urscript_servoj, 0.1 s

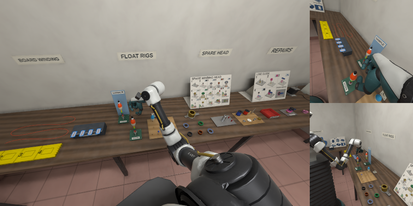R joints 28 16 115 42 -102 11, 505 -194 238, -9 33 -94, 96 28 0, 11, tips 17 27 106, 19 62 104, 6 44 70, -10 40 62, -21 40 56. Torso joints 378. Base. Head -34 40. Camera 72 -50 708, 62 -43 -66, -56 -83 1
servoj([0.4821, 0.2764, 2.0004, 0.7354, -1.7759, 0.1984])
rq_move(226)
set_thumb([0.017, 0.027, 0.106])
set_index([0.019, 0.062, 0.104])
set_middle([0.006, 0.044, 0.070])
set_ring([-0.010, 0.040, 0.062])
set_little([-0.021, 0.040, 0.056])
set_torso([0.378])
set_base([0.000, 0.000, 0.0000])
set_head([-0.5929, 0.7026])

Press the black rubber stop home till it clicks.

servoj([0.4598, 0.4557, 1.9937, 0.9036, -1.6982, 0.2363])
rq_move(210)
set_thumb([0.017, 0.024, 0.106])
set_index([0.017, 0.068, 0.106])
set_middle([0.006, 0.044, 0.074])
set_ring([-0.010, 0.040, 0.065])
set_little([-0.021, 0.039, 0.059])
set_base([0.000, 0.000, 0.0003])
